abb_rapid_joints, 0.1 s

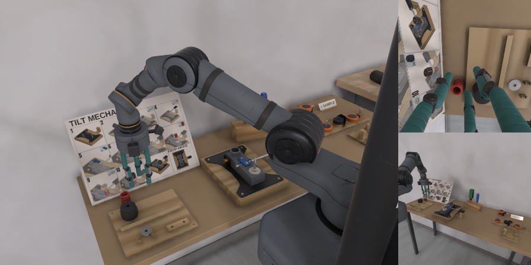R joints -12 -21 58 68 -18 60 -117, 623 289 98, 5 0 -100, -70 -71 -3, 48. Torso joints 827. Base. Camera -222 477 772, 77 -38 -52, -47 -88 -5
MoveAbsJ [-12.2,-20.8,58.4,68.3,-18.1,59.6,-117.0], vmax, fine, tool0;
g_MoveTo 48.3;
Set_torso [826.5];
Set_base [0.0,0.0,0.0];

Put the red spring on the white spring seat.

MoveAbsJ [-18.1,-16.2,66.0,53.4,-20.7,67.3,-118.3], vmax, fine, tool0;
